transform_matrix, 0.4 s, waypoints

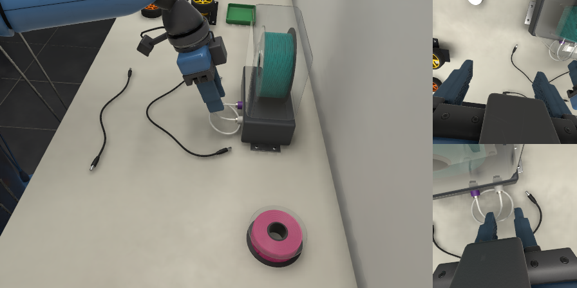R 533 -41 889, 35 0 -94, 0 -100 0, 30. L 555 184 1034, 0 0 -100, 0 -100 0, 94. Camera 546 -535 1297, -1 68 -73, 100 6 5
right matrix: 0.935 0.003 0.354 0.533 0.004 -1.000 -0.002 -0.041 0.354 0.003 -0.935 0.889; gripper: 0.030
left matrix: 1.000 0.000 0.000 0.555 0.000 -1.000 0.000 0.184 0.000 0.000 -1.000 1.034; gripper: 0.094

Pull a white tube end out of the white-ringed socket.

right matrix: 0.920 0.007 0.392 0.555 0.007 -1.000 0.001 -0.036 0.392 0.002 -0.920 0.835
